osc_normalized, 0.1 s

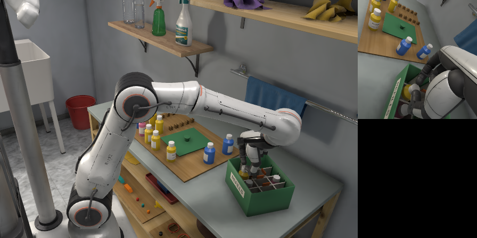R 595 -56 121, 0 2 -100, 36 93 2, 5, tips 24 47 155, 25 84 158, 9 64 89, -14 61 80, -31 59 72. Base. Camera -40 -658 787, 44 75 -50, 88 -48 4

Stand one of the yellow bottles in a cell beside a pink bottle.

[-0.003, -0.005, -0.044, 0.000, 0.000, 0.000, 1.00, 0.000, 0.000, 0.000, 0.000, 0.000, 0.000, 0.000, 0.000, 0.000, 0.000, 0.000, 0.000, 0.000, 0.000, 0.000, 0.000, 0.000, 0.000]
